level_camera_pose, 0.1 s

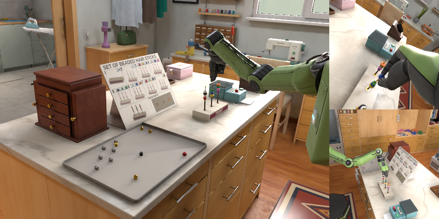R 252 361 1384, -7 100 4, 56 0 83, 3, tips 15 34 125, 16 60 125, 7 44 65, -10 42 58. Base. Camera 551, 1 36 93, 100 -4 0
R563590596493600504556500583003t500500500i500500500m500500500r500500500 B500500500

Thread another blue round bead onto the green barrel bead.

R563592596493600504556500583000t501509498i501492498m500500501
